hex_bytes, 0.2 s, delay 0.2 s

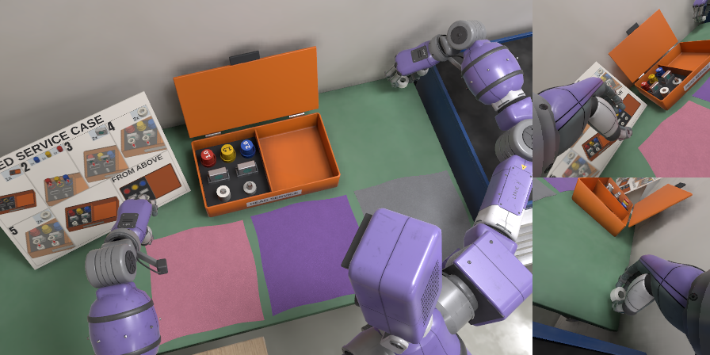R 335 1242 844, -2 98 17, -99 0 -11, 25, tips 15 28 124, 24 68 125, 6 69 125, -10 42 56. L -273 1097 391, 0 98 17, -1 17 -98, 37, tips 15 -20 124, 21 -73 126, 4 -73 125, -12 -73 121. Base. Camera 1300, -2 91 41, 100 3 0

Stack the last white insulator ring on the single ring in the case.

89D9017198077F781CE458008008008008008008008008008008008008008008008008008009CE800800800800800800800800800800800800800800800
